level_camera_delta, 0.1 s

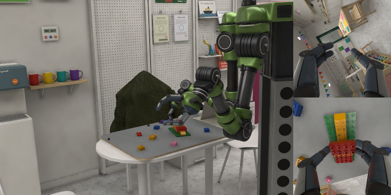R 182 603 2136, 1 100 0, 98 -1 22, 58, tips 0 -37 145, 12 39 147, -12 39 146. L 49 309 1179, -92 29 -26, 38 84 -39, 43, tips 0 30 145, 12 -29 146, -12 -29 146. Base. Camera 1422, -1 20 98, 100 4 0

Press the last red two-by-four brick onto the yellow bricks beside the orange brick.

R500510501502500500485t500514498i500487498m500487498 L500500500500500500501t500500500i500500500m500500500
